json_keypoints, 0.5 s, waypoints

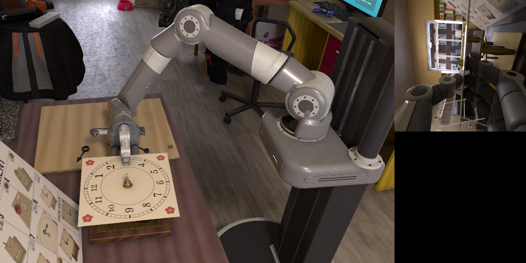R 581 20 942, -3 100 4, 0 4 -100, 0, tips 0 -7 174, 30 16 177, 0 16 177, -30 16 177. Base. Camera 568 834 1640, -18 -79 -59, -98 17 7
{"arm": {"points": [584.3, -100.4, 937.4, 580.8, 19.2, 951.6, 580.9, 19.9, 931.6], "thumb": [0.0, -6.7, 173.5], "index": [30.3, 15.6, 177.0], "middle": [0.0, 15.6, 177.2], "ring": [-30.3, 15.8, 177.1]}, "base": [0.0, 0.0, 0.000]}

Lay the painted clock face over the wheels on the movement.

{"arm": {"points": [584.3, -100.1, 937.4, 580.6, 19.0, 962.4, 580.7, 20.5, 921.3], "thumb": [0.0, -21.1, 175.6], "index": [30.3, 24.6, 177.6], "middle": [0.0, 23.2, 178.3], "ring": [-30.3, 23.3, 178.1]}, "base": [-0.1, 0.0, 0.000]}
